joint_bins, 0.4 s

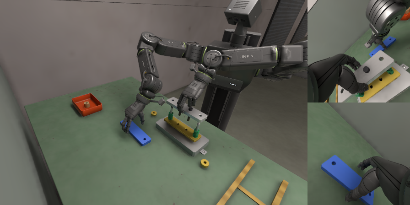R joints 109 43 -124 93 64 -57 81, 620 -257 884, -1 0 -100, 95 -32 -1, 76, tips 13 -5 105, 20 84 106, 5 84 105, -8 34 55, -18 33 50. L joints 119 11 -108 97 81 -61 75, 519 -77 1004, 0 0 -100, -95 30 0, 43, tips 12 -11 105, 21 -67 106, 5 -67 105, -8 -36 47, -18 -35 42. Torso joints 640. Camera 1062 68 1368, -74 -40 -54, -51 86 7

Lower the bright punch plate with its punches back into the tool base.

127 128 128 128 128 128 128 241 128 128 128 128 128 128 128 128 128 128 128 128 128 128 128 127 127 128 128 127 128 129 89 128 128 128 128 128 128 128 128 128 128 128 128 128 128 128 129
